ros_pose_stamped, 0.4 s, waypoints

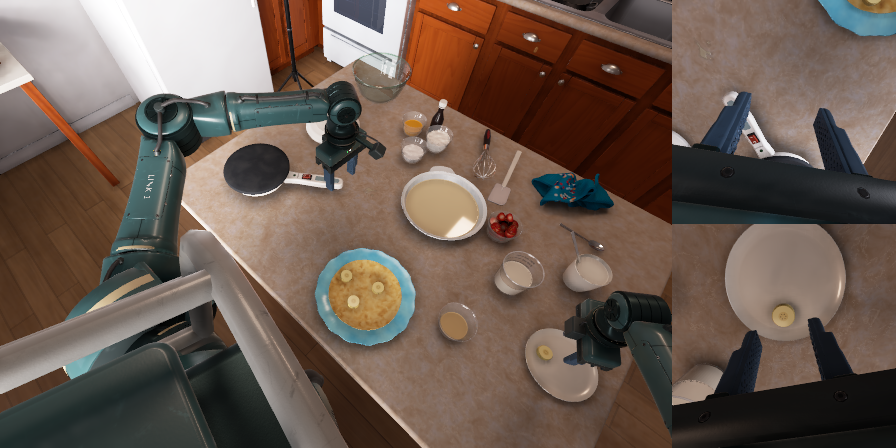R 561 -323 104, 4 -11 -99, -93 -38 0, 45. L 521 273 205, -1 0 -100, -100 6 1, 60. Base. Camera 135 -59 811, 39 35 -85, 67 -75 0
right_pose: {position: {x: 0.5611, y: -0.3232, z: 0.1041}, orientation: {x: 0.828, y: -0.558, z: 0.048, w: 0.032}}
right_gripper: {position: 0.0451}
left_pose: {position: {x: 0.5212, y: 0.2728, z: 0.2053}, orientation: {x: 0.685, y: -0.728, z: -0.003, w: 0.001}}
left_gripper: {position: 0.0604}
base: {forward: 0.0000, left: 0.0000, turn_left: 0.000}

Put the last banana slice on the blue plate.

right_pose: {position: {x: 0.5606, y: -0.3230, z: 0.0993}, orientation: {x: 0.828, y: -0.557, z: 0.047, w: 0.031}}
left_pose: {position: {x: 0.5212, y: 0.2726, z: 0.2054}, orientation: {x: 0.686, y: -0.728, z: -0.004, w: 0.001}}
base: {forward: 0.0000, left: 0.0001, turn_left: 0.000}
